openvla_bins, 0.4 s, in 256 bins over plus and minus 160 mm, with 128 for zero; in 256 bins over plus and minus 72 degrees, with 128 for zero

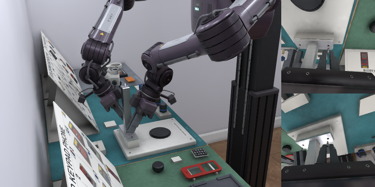R -56 87 1093, 54 76 36, -6 -39 92, 8. L -31 117 1018, -45 86 24, 24 37 -90, 8. Base. Camera 595, -4 -92 -39

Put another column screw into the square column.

127 127 129 128 128 128 0 127 128 128 128 128 128 0 128 128 128
